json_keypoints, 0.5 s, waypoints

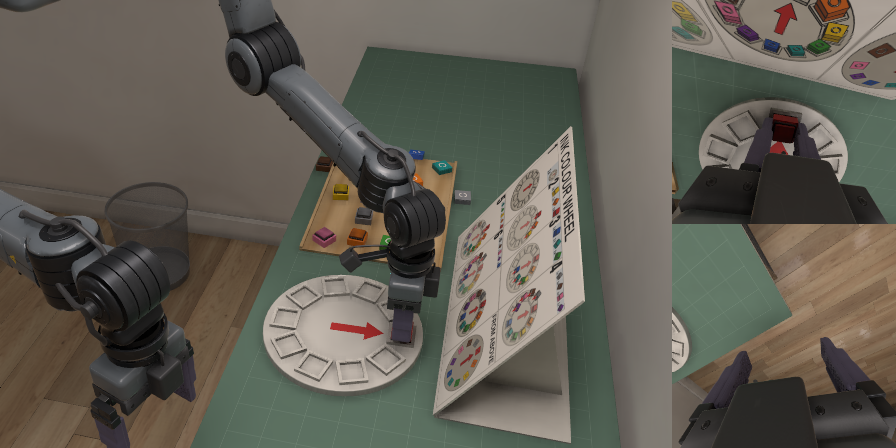R 349 -258 957, 0 0 -100, 0 -100 0, 94. L 472 141 839, 0 0 -100, 37 -93 0, 31. Base. Camera 790 -589 1641, -41 68 -61, 85 53 2
{"right": {"points": [348.9, -258.5, 1076.9, 348.9, -201.5, 956.9, 348.9, -315.5, 956.9]}, "left": {"points": [472.4, 141.5, 959.0, 481.9, 117.7, 839.0, 463.0, 164.9, 838.9]}, "base": [0.0, 0.0, 0.000]}

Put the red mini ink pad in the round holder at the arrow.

{"right": {"points": [348.9, -258.5, 1077.0, 348.9, -201.5, 957.0, 348.9, -315.5, 957.0]}, "left": {"points": [471.7, 140.8, 951.1, 483.9, 110.2, 831.1, 459.4, 171.3, 831.1]}, "base": [0.1, -0.1, 0.000]}
